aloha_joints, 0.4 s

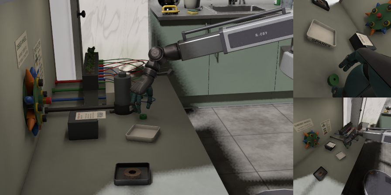R joints 16 76 153 36 -58 -70, 716 -84 847, 0 0 -100, 78 63 0, 47, tips 15 17 122, 23 79 123, 6 79 123, -9 31 78, -18 33 70. Torso joints 705. Camera 906 1580 1486, -12 -94 -33, -99 13 -2
[0.275, 1.318, 0.153, 0.623, -1.008, -1.214, 0.50, 0.015, 0.017, 0.122, 0.023, 0.079, 0.123, 0.006, 0.079, 0.123, -0.009, 0.031, 0.078, -0.018, 0.033, 0.070, 0.705]

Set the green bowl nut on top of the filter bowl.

[0.275, 1.304, 0.155, 0.627, -0.995, -1.223, 0.51, 0.015, 0.016, 0.122, 0.024, 0.078, 0.123, 0.006, 0.079, 0.123, -0.009, 0.031, 0.077, -0.018, 0.033, 0.070, 0.705]
